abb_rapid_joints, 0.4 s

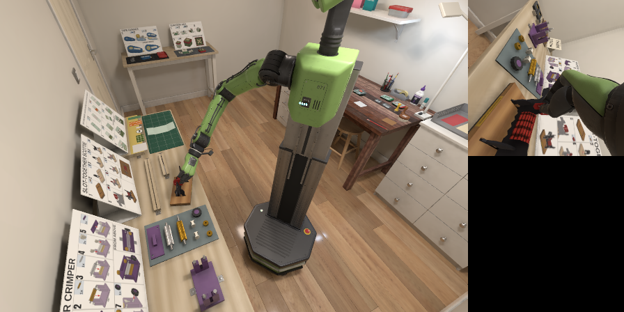R joints -31 52 95 -7 4, 395 -462 122, 45 -47 -76, 81 57 12, 0, tips 16 40 124, 16 53 125, 6 45 63, -10 43 56. Torso joints 889. Base. Camera 867 105 940, -63 -36 -69, -49 87 0
MoveAbsJ [-31.3,52.1,95.1,-7.0,4.5], vmax, fine, tool0;
g_MoveTo 0.0;
Set_thumb [16.0,40.5,124.1];
Set_index [16.4,53.5,125.3];
Set_middle [6.5,44.8,62.6];
Set_ring [-10.0,43.0,55.7];
Set_torso [889.2];
Set_base [0.0,0.0,0.0];

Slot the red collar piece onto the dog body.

MoveAbsJ [-30.5,50.4,93.7,-5.9,2.4], vmax, fine, tool0;
Set_thumb [18.5,50.7,120.4];
Set_index [18.0,43.6,121.9];
Set_middle [6.5,45.0,63.2];
Set_ring [-10.0,42.2,56.5];
